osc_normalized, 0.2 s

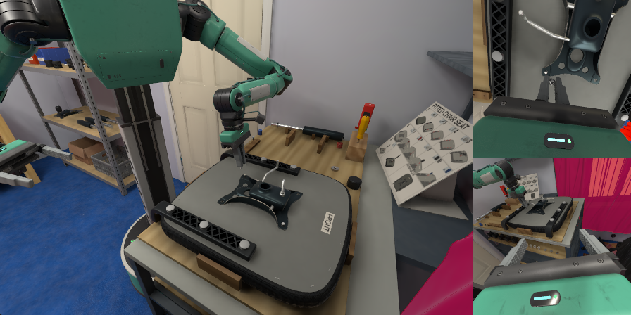R 292 -317 228, 63 73 -26, 76 -65 -1, 110. L 461 177 145, 19 8 -98, 40 -92 0, 12. Base. Camera 947 -195 523, -70 51 -51, 59 80 -1

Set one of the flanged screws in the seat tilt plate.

[-0.001, -0.002, 0.000, 0.000, 0.000, 0.000, -1.00, 0.147, -0.253, 0.011, 0.000, 0.000, 0.000, 1.00, 0.000, 0.000, 0.000]
